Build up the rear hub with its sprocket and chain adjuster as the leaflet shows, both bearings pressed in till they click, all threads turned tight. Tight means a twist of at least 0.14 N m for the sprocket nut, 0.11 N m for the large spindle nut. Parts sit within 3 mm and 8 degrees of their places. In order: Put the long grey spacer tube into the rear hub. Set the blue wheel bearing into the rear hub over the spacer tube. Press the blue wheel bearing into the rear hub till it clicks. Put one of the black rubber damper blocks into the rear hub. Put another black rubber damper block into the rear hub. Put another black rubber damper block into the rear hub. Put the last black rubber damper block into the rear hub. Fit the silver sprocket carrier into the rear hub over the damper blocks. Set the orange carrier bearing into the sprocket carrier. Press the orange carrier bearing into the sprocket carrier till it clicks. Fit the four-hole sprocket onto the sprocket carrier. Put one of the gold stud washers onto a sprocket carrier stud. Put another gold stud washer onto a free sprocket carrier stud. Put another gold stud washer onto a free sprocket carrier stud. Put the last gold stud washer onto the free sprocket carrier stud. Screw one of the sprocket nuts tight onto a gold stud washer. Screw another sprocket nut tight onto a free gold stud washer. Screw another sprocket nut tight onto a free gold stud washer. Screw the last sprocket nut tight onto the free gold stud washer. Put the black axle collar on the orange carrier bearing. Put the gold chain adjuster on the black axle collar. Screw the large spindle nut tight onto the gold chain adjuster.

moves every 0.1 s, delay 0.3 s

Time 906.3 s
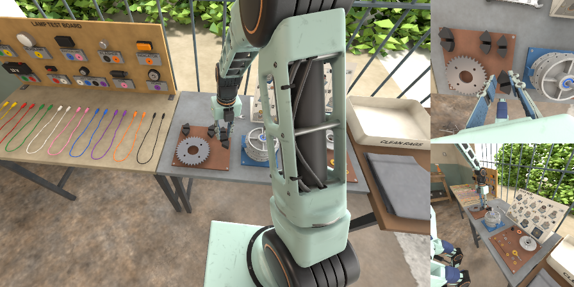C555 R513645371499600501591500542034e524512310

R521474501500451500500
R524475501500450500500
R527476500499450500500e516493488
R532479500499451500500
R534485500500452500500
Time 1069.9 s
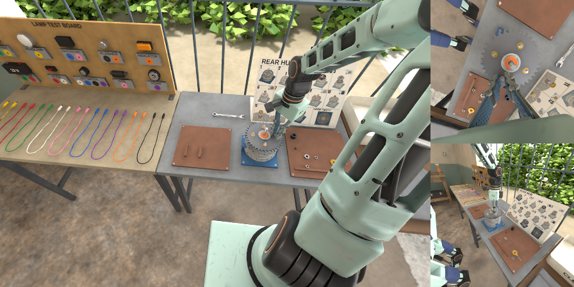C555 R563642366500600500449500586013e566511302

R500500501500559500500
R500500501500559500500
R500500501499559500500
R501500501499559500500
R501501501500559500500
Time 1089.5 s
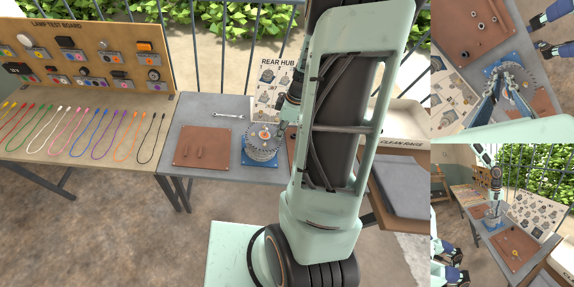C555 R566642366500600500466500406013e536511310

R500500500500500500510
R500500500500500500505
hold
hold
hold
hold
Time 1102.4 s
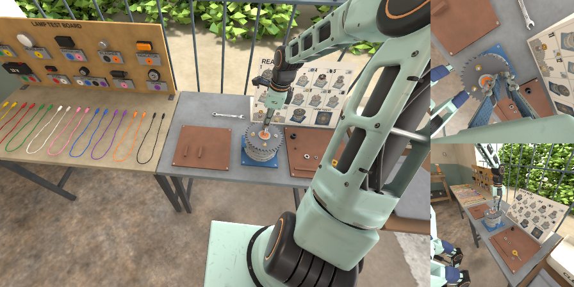C555 R555641378500600500554500584013e559514311

R497501500499560500500
R497501500500559500500
R497501501500560500500
R498501501499560500500
R498501501499560500500
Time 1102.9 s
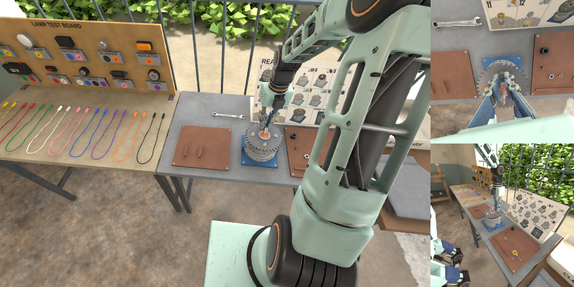C555 R554641378500600500600500499013e551513311

R498501502500559500500
R498501502500560500500
R499501502500560500500
R499501502500560500500
R500501502500560500500e487503504
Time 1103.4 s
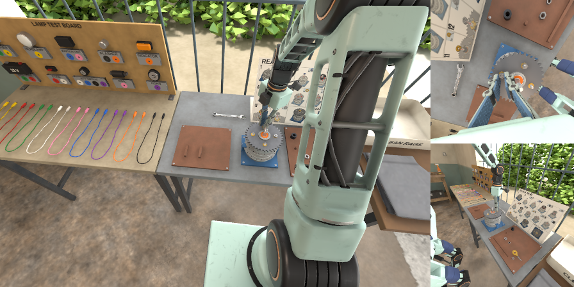C555 R553641379500600500542500409013e542513313

R500501502499560500500
R501501501499561500500
R501501501500560500500
R501502500500559500500
R501502500499555500500
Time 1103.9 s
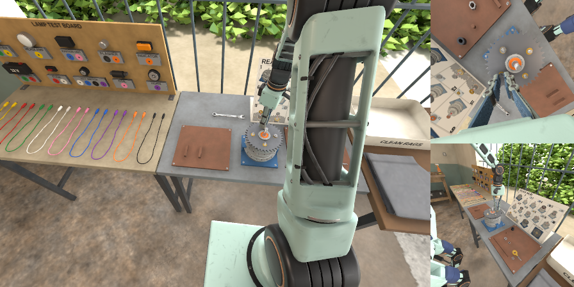C555 R553641380500600500437500423013e533515315

R500502500499535500500
R500501499500513500500
hold
hold
R499501500499500500509
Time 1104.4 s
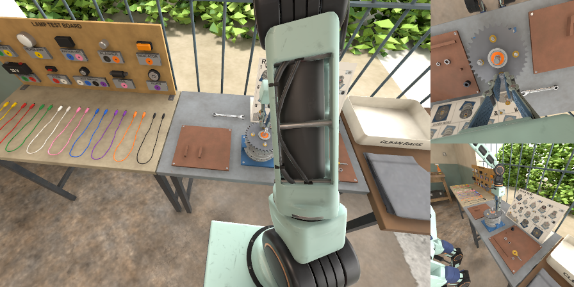C555 R554641380500600500400500508013e525517317

hold
R500501500
hold
R501499500501486500500
R500498500501462500500
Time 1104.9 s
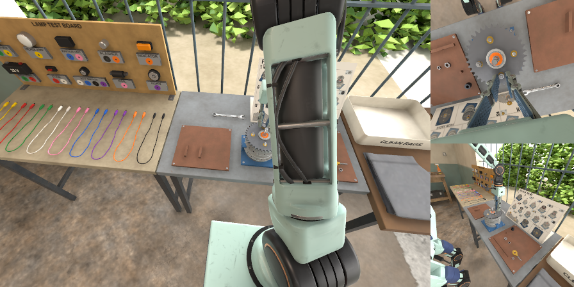C555 R554641380500600500401500511022e524517317

R501498500500446500500
R501499500500441500500
R500500500501440500500
R500500499501440500500
R500499499500440500500
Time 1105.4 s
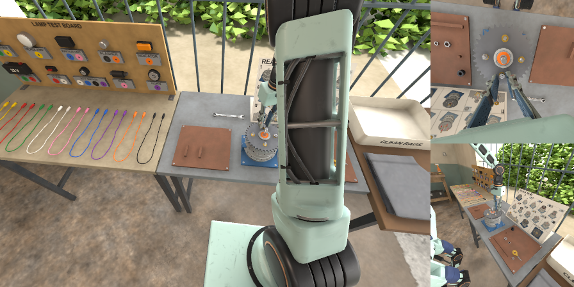C555 R554641380500600500411500454022e531515316

R500500500500439500500
R500500500500440500500
R501500499500440500500
R500499500500440500500
R500500500500441501500
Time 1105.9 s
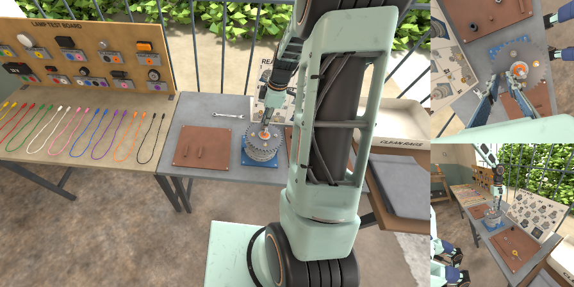C555 R554641380500600500504500400022e540514314

R500500500500440501500
R501500500500440500500
R500500500500440500500e520501497
R500500499500440500500
R501500499500440500500
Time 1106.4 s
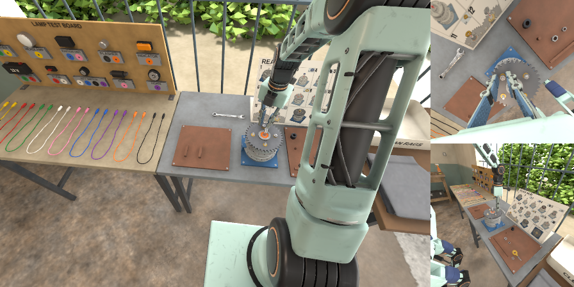C555 R554641380500600500591500460022e549513313

R500500499500440500500
R500500500500440500500
R500500500500440500500
R500500500500440500500
R500500499500440500500
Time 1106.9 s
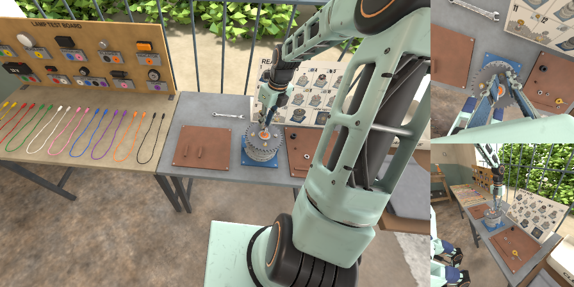C555 R554641379500600500583500556022e557514312

R501500499500440500500
R501501499500440500500
R500501500500440500500
R500501500499440500500e524511499
R500501500499440500500
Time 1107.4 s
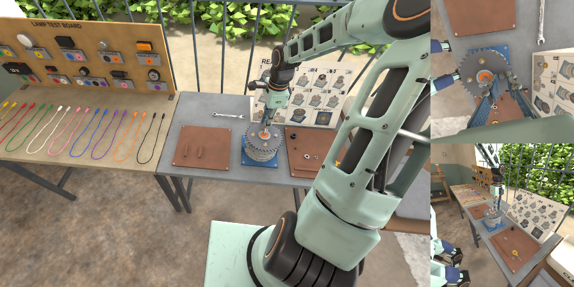C555 R554641379500600500485500599022e566516311

R501501500500440500500
R500500500500454500500
R500500499500477500500
hold
hold
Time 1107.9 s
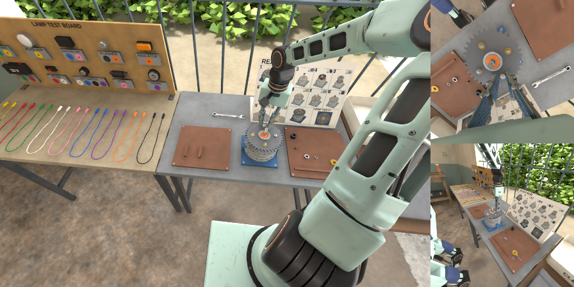C555 R554641379500600500405500530022e578522310

hold
R500500501500500500488
hold
hold
hold
hold
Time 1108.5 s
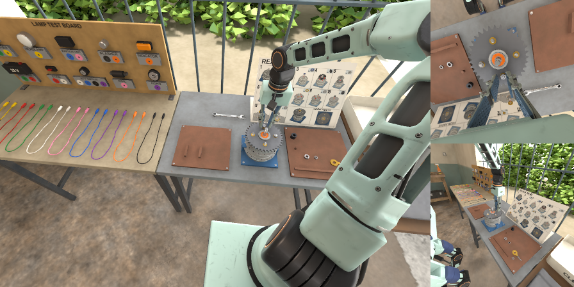C555 R554641379500600500400500510017e580523310

hold
R500500499500514500500
R500500499500538500500
R500500499500554500500
R500500499500559500500
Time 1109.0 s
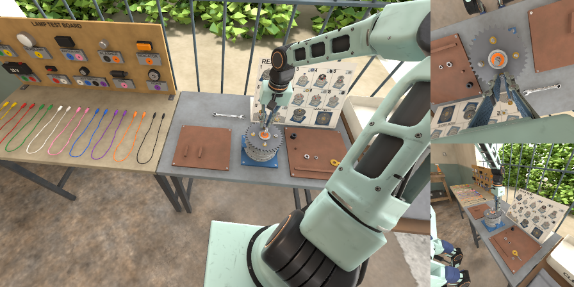C555 R554641379500600500401500512013e580523310

R499500500500560500500
R499500500500560500500
R499500500500560500500
R499500500500560500500
R499500500500560500500
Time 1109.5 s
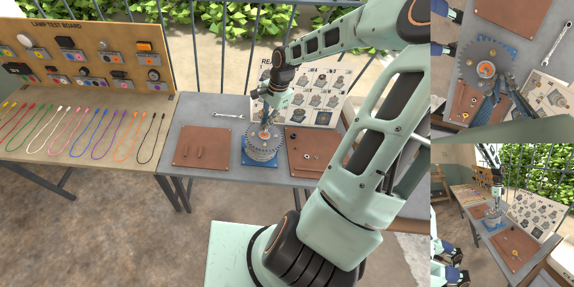C555 R554641379500600500468500595013e568517311

R499500501500560500500
R499500501500560500500
R499500501500560500500
R499501501500560500500
R500501501500560500500
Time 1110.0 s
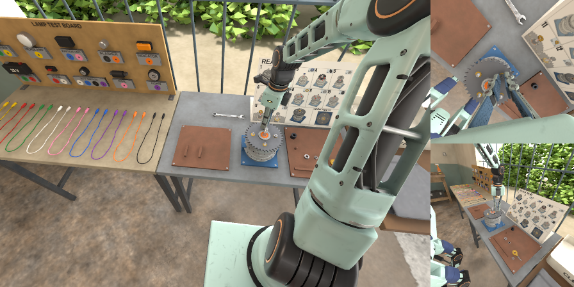C555 R554641379500600500571500570013e558514312

R500501501500560500500
R500501501500560500500
R500501501500559500500
R500501501500559500500
R500501501500560500500
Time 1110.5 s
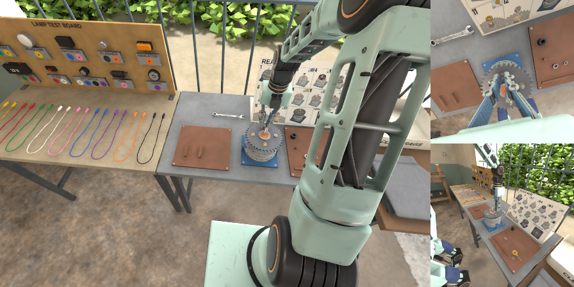C555 R554641379500600500594500466013e548513313

R500501501500561500500
R500501501499560500500
R500501500499560500500e486502503
R500501500500560500500
R500501500500560500500
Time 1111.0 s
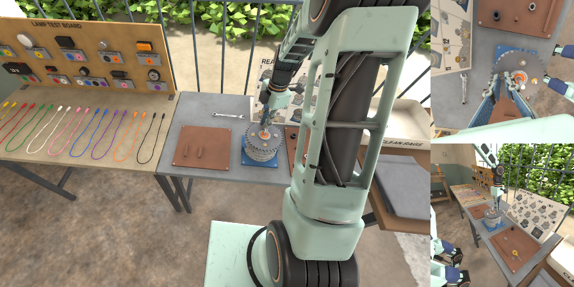C555 R554641379500600500510500401013e539514314

R500501500499560500500
R500501499499560500500
R500502499499560499500
R499502499499561500500
R499502499499546500500
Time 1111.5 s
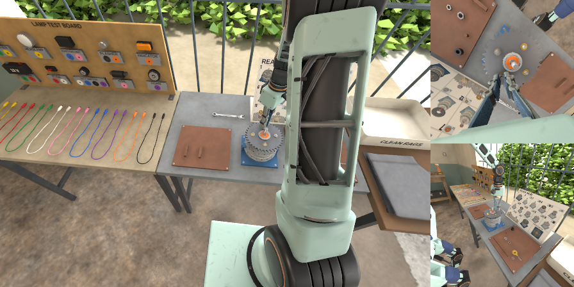C555 R554641379499600500415500447013e531515315

R499502499499522500500
hold
hold
R500500500500500500500
hold
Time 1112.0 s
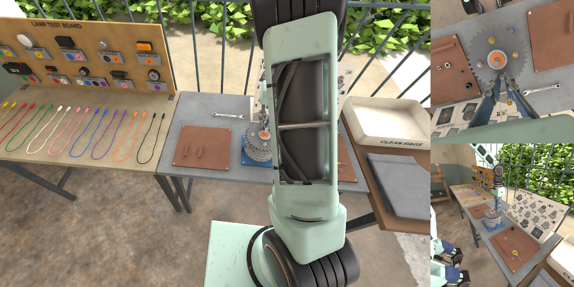C555 R554641379500600501401500511013e524517316

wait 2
R500500500500499500509
hold
R500500500500500500500
hold
R500500500500498500500
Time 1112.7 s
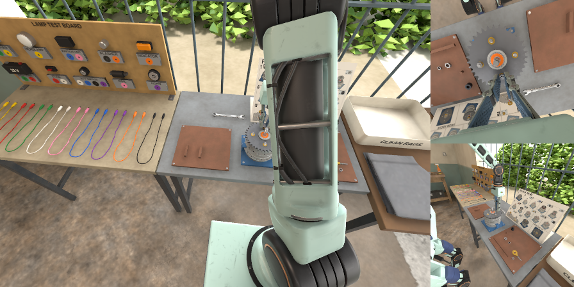C555 R554641379500600501401500510022e524517316

R500500500500479500500
R500500499500456500500
R501499499500443500500
R501499500500440500500
R501500501501439500500
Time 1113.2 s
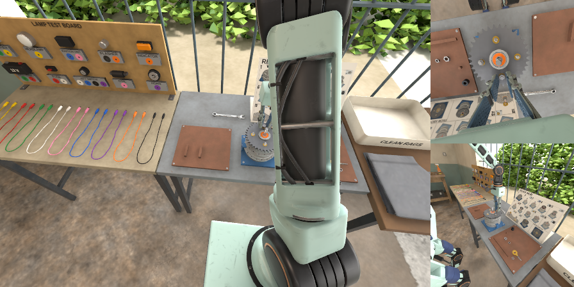C555 R554641379500600500402500479022e527516316

R501500501501440500500
R501500501500440500500
R501500501500440500500
R501500501500440500500
R500499501501440500500
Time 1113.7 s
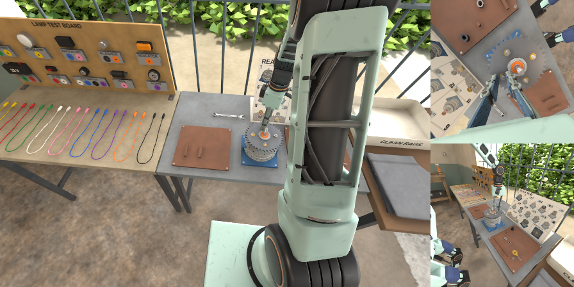C555 R554641380500600500477500403022e537514315

R499499502501440500500
R499500501500440500500
R499500501500440500500
R499500501500440500500
R499500500500441500500
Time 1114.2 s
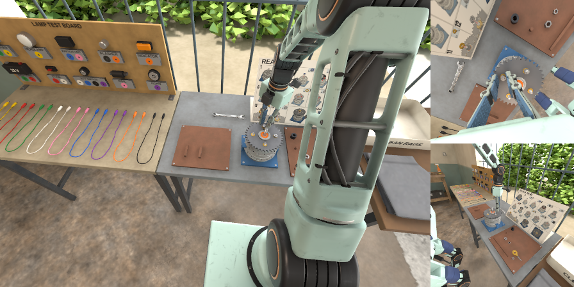C555 R554641380500600500578500437022e545514313

R499500500500440500500
R499500499500440500500e521502498
R499500499500440500500
R499500498500440500500
R499501498500440500500
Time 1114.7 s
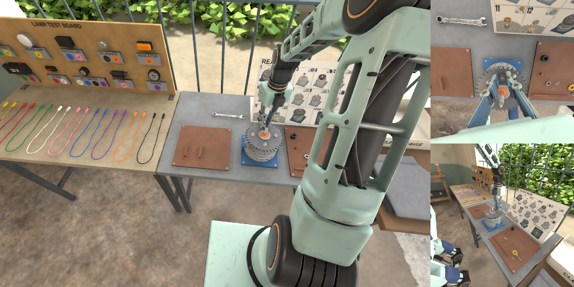C555 R554641380500600500590500543022e555514312

R499500498500440500500
R500500498500440500500
R500500498500440500500
R501501498499440500500
R501500499500441500500
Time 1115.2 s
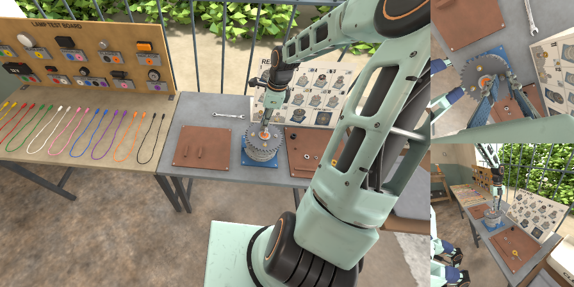C555 R553641379500600500501500600022e565516311

R501501499500440500500
R502501498500440500500
R501501499500441500500
R501500500500460500500
R500500500500484500500
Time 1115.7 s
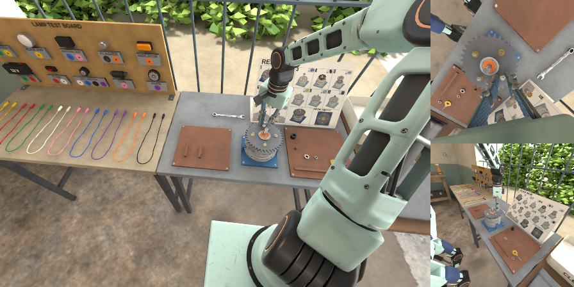C555 R553642378500600500410500544022e575520310

hold
R500501500
hold
hold
R500500500500500500488
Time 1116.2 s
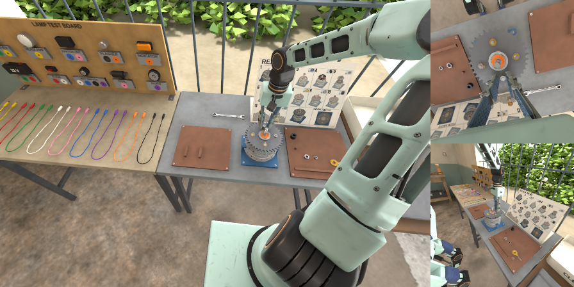C555 R554642378500600500400500510022e579522310

hold
hold
hold
hold
hold
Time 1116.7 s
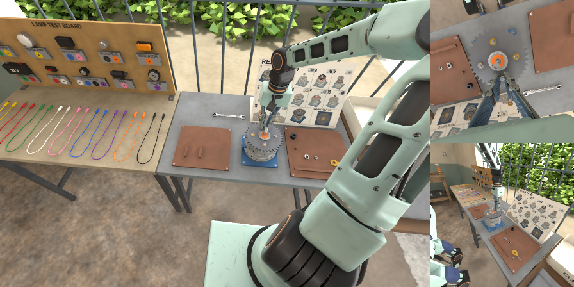C555 R554642378500600500401500510013e579522310

R500500500500509500500
R499500500500530500500
R499500500500548500500
R499500501500555500500
R499500501500556500500
R499500501500556500500
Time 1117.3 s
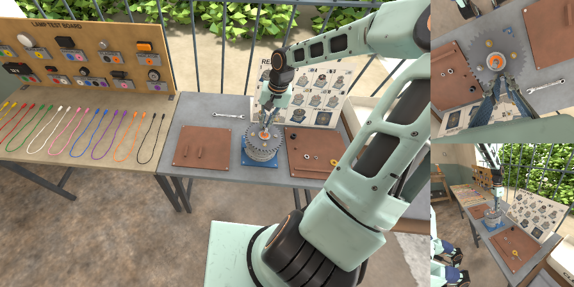C555 R553642378500600500404500529013e577521310

R499500501500556500500e484495502
R499500502500555500500
R499500502500556500500
R499500502500556500500
R500500502500555500500
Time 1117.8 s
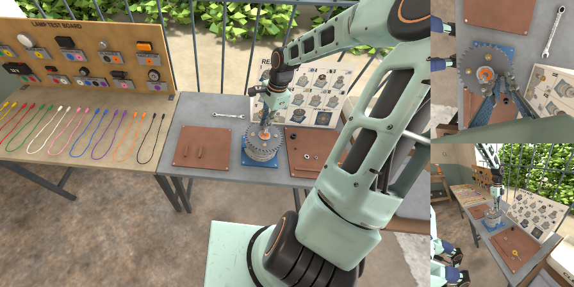C555 R553642379500600500477500597013e567517311

R500500501500556500500
R500500501500557500500
R501500501500556500500
R501500501499556500500
R501500501499556500500
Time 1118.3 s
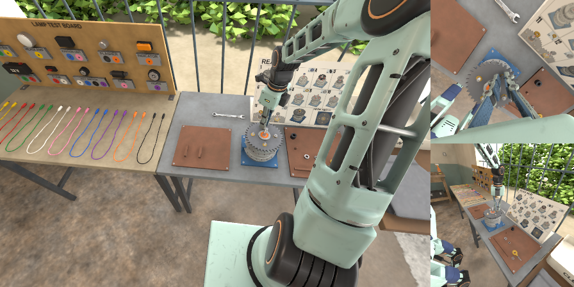C555 R553642380500600500580500561013e556514312

R501500500500556500500
R501500500500555499500
R501500500500556499500
R501500499500556500500
R501500499500547500500
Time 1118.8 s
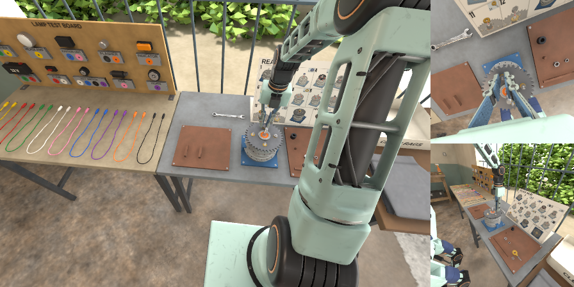C555 R554642380500600500592500462013e547514314

R500500500500525500500
R500500500500508500500
hold
hold
R500500500500499500505
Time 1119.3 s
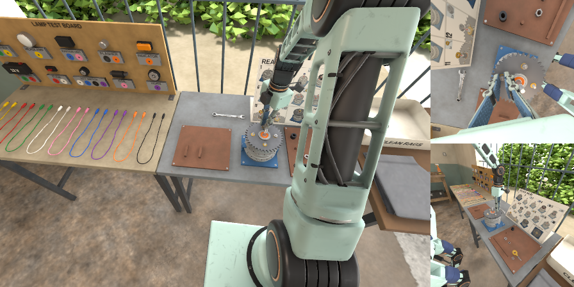C555 R555642379500600500541500409013e542514314

hold
hold
hold
R500500500500492500500
R499501501500470500500
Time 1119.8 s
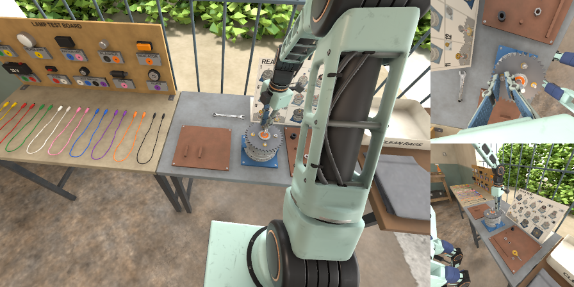C555 R554642379500600500541500409018e542514314

R499501503500452500500
R499500503500445500500
R499499502501444500500
R498500501501444500500
R498500501500444500500
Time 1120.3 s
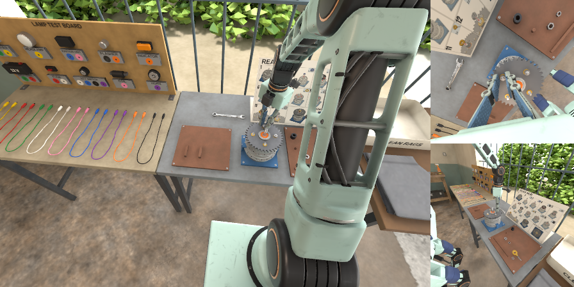C555 R554642380500600499580500440018e547514314

R498500500500444500500e519502498
R499500499500444500500
R499500498500445500500
R498500499500453500500
R499500499500474500500
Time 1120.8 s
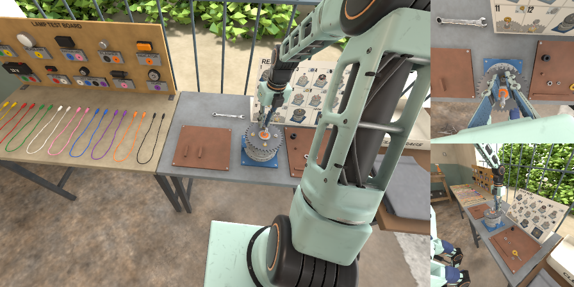C555 R553642380500600500592500539018e556515313

hold
hold
hold
R500500500500501500492
hold
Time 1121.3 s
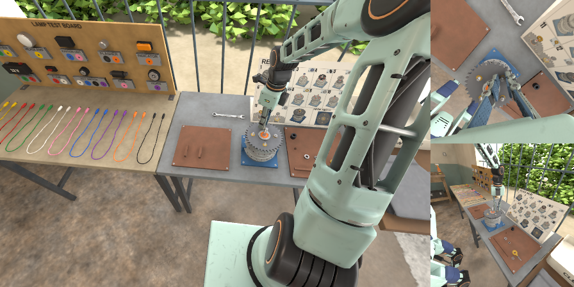C555 R553642380500600500558500581018e559515312

R500500500500500500500
hold
hold
R500500500500500500496
R501500501500509500500
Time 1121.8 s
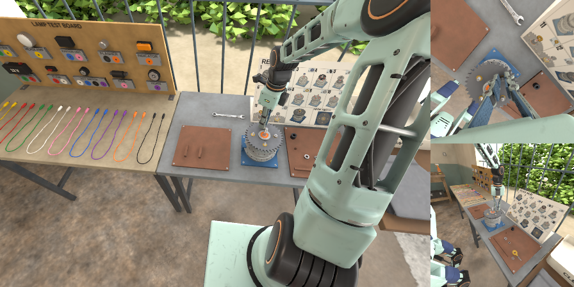C555 R553642380500600500558500581013e559515312

R501500501500530500500
R502500502500548500500
R503500502500555500500
R503500501500555500500
R503500501500556500500
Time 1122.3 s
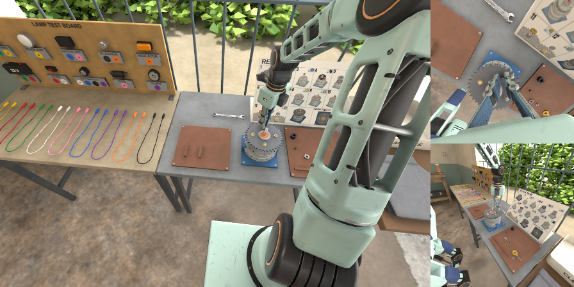C555 R553642380500600500586500552013e556515313

R503501500500556500500
R503501499500556500500
R502501499500556500500
R502501498499556500500
R501501499499547500500
